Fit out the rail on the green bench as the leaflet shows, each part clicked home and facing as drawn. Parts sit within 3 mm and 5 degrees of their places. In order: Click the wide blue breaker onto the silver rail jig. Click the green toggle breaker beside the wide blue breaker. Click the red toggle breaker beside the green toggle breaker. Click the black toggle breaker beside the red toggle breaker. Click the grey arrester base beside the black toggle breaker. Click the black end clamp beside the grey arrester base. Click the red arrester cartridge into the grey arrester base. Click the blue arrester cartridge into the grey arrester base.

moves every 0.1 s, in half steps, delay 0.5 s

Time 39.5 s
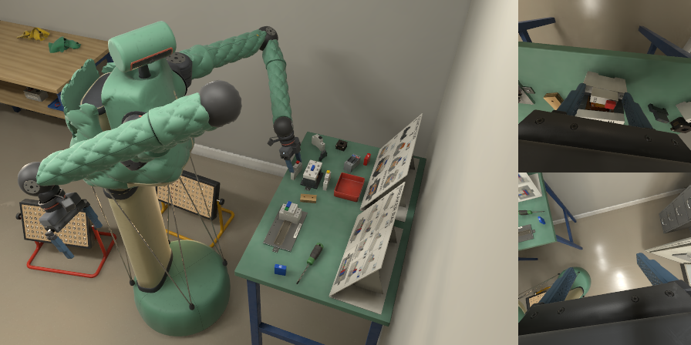C544 R374757449537590478460494409110e468673492 L535872642526595484552500586067e502776768

L498474500
L498450498500498500500e504476500
L493436484498492502500e514474488
L491432468498484502500e525480477
L488442452498474504500e541492459
L488458444496468506500e548496448
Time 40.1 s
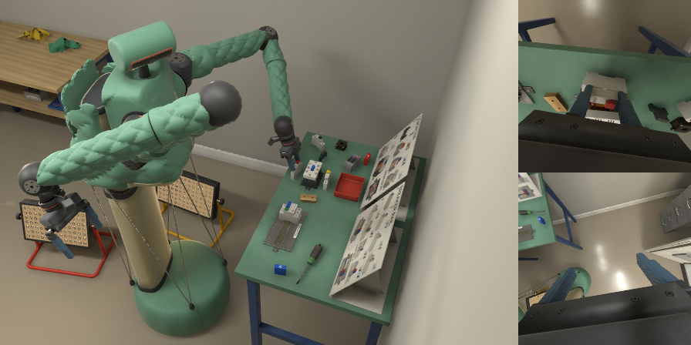C544 R374757449537590478460494409110e468673492 L535872642526595484552500586044e502776768

L488468440496466506500e552502440
L488472440496464506500
L486476440496464506500
L486476440496464504500
L486478440496464504500
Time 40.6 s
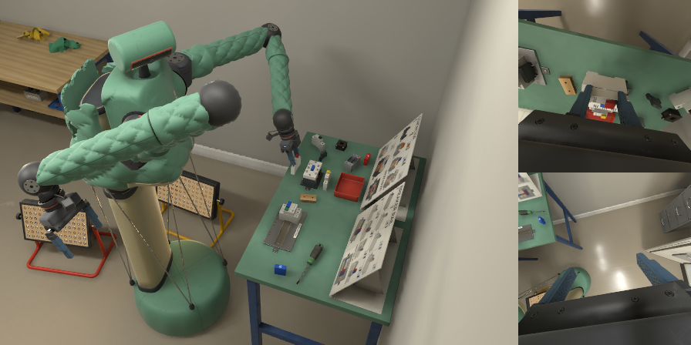C544 R374757449537590478460494409110e468673492 L533857635526596487538503592044e506771764

L486482440496466504500
L486482440498464504500
L488484442498464504500e541506421
L488486438498464504500e539510419
L486486440500464504500e535514419
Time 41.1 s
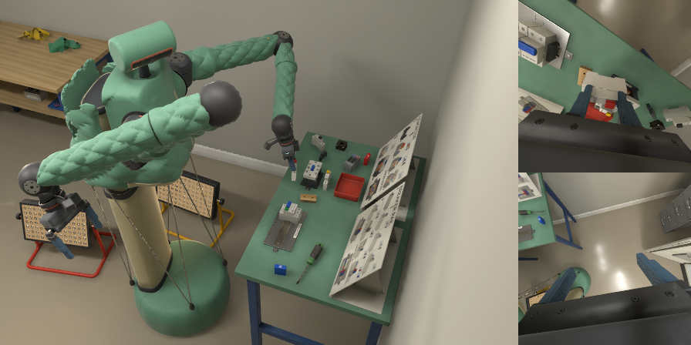C544 R374757449537590478460494409110e468673492 L530850619524597492505507600044e519772748

L486488442502464502500
L484490440502464502500
L486490440502464502500
L486492440504464502500
L488494442504464500500
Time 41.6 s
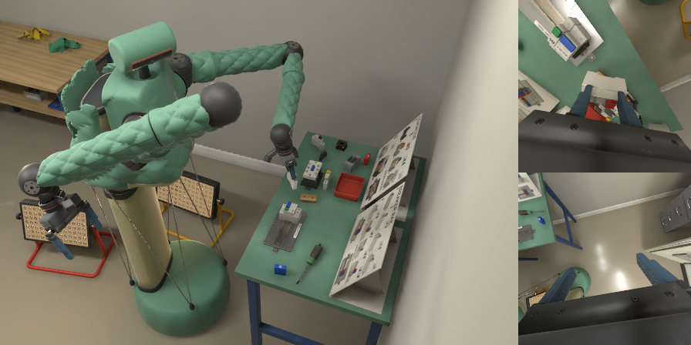C544 R374757449537590478460494409110e468673492 L527847601521598499468507595044e531776724

L488496442506464500500
L486500442506464500500
L484502440506464500500
L486506444506466498500e509502412
L488512444508466496500e511476404
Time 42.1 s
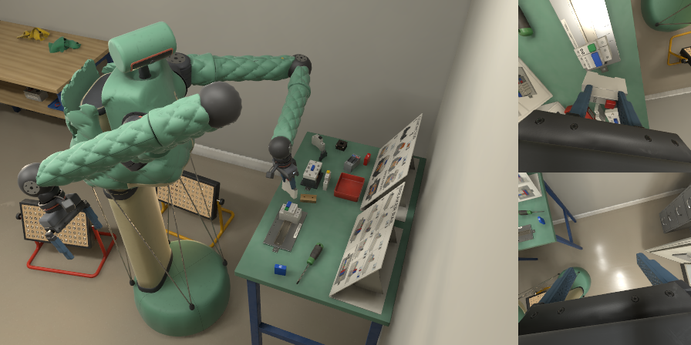C544 R374757449537590478460494409110e468673492 L524845586518598509441504581044e537779706

L490526448508468496500e507484414
L491544458506470496500
L497560482504478498500
L502572504502488498500
L502562514500496498500
